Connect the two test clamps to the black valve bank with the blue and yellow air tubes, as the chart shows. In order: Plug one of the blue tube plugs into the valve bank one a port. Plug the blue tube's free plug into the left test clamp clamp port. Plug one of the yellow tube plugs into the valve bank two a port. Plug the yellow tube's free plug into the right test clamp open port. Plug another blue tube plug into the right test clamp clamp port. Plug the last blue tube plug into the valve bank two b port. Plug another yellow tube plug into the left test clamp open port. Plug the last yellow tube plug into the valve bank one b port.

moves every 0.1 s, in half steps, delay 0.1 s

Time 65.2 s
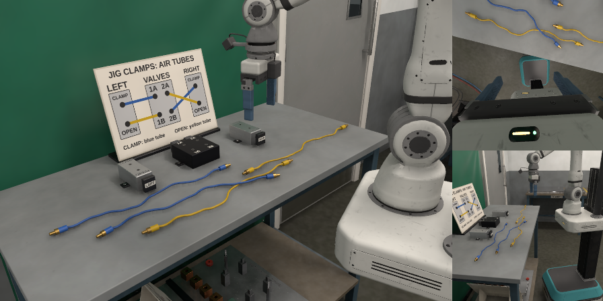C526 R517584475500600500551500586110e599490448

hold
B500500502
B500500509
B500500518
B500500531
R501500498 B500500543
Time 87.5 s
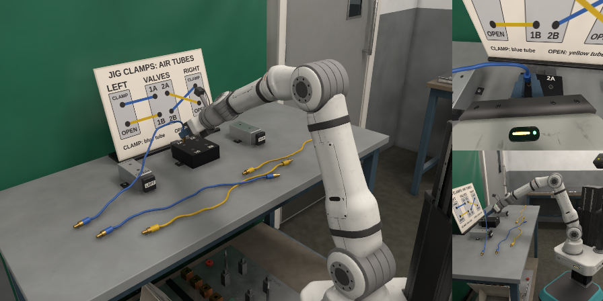C526 R460630552436557551562500578013e545562449

R499510502
R500510500
R500512500
R500514500
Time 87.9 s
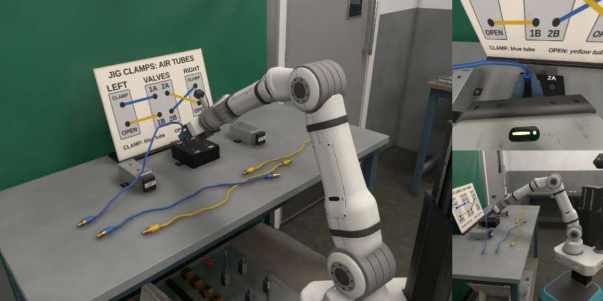C526 R460633552436557551562500578013e544562450

R500514500
R500514500498500499500
hold
hold
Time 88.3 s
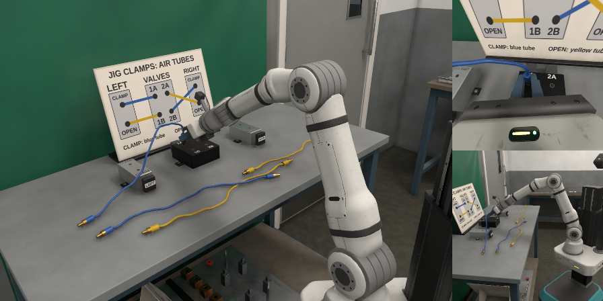C526 R460634552436556552563500578013e544563451

hold
R498510499
R498518499499500497500
R497522501497500497500
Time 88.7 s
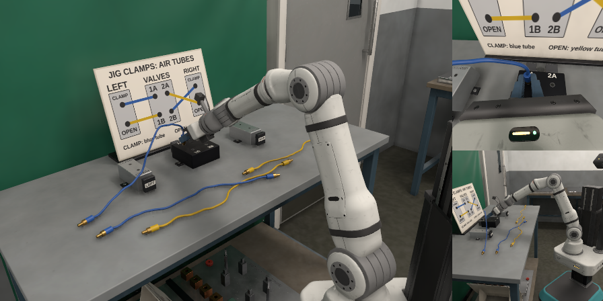C526 R460635552436557552563500578013e544563451

R497528501
R497530501495498496500
R497528501
R497526501
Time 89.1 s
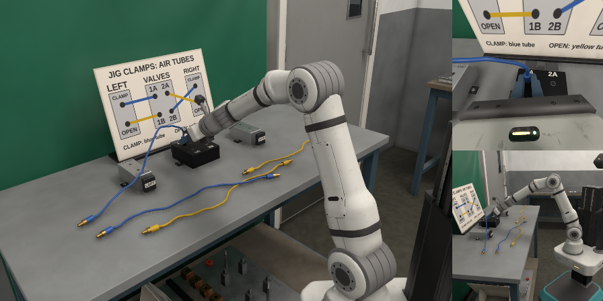C526 R460637552436557551563500578013e543563452

hold
R497518501496500499500
R498508499498500499500
R498502499500500500500
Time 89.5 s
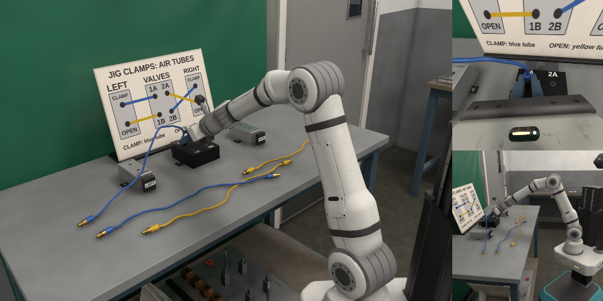C526 R460637552436557551562500578013e543563452

R498498499
R498496499
hold
hold
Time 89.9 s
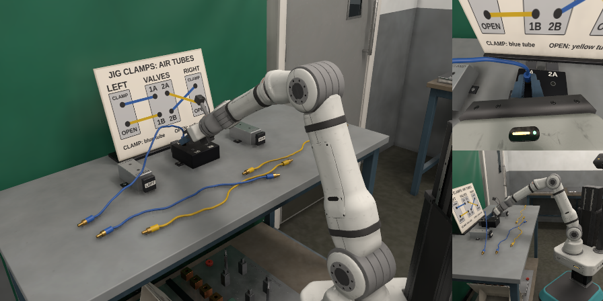C526 R460637552436557551562500578013e544563451

R498496499500500500515
hold
hold
hold
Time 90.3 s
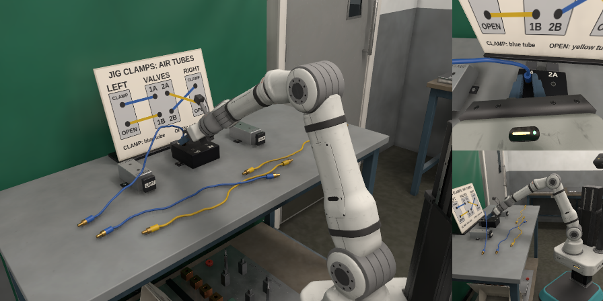C526 R460636552436557551563500578023e543563451

R502498501
R509492495
R518484486
R535470471
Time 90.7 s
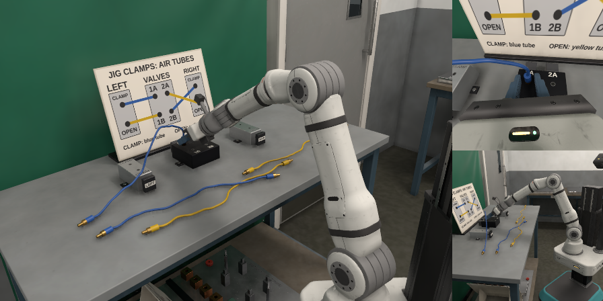C526 R461636552436557551563500578028e544563450

R550458460496502500500
R557452447485508500500
R558454441475514499500
R545462436467518496500
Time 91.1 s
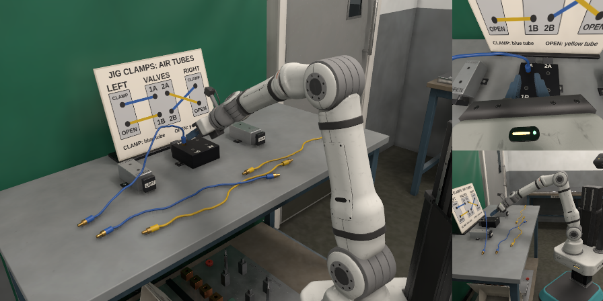C526 R470628543437559550564504576028e552558440

R518476432461522495500
R494488429455526495500
R467500427448530495500
R446510423443534493500
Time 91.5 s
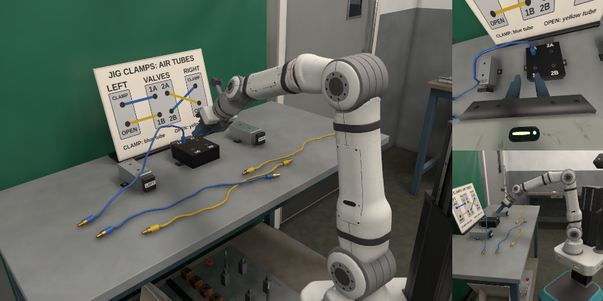C526 R475622529445573541575521562028e557555430

R429518423438536493500
R425518423438536495500
R423518422438534495500
R421516422438534495500
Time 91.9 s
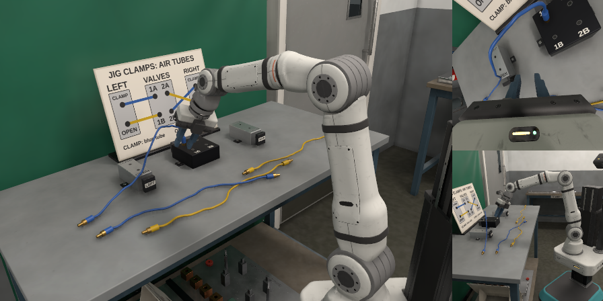C526 R462624513457588519588538528028e550557434

R421516422438534495500
R421514422439534497500
R419514423439534497500
R419512423437534497500
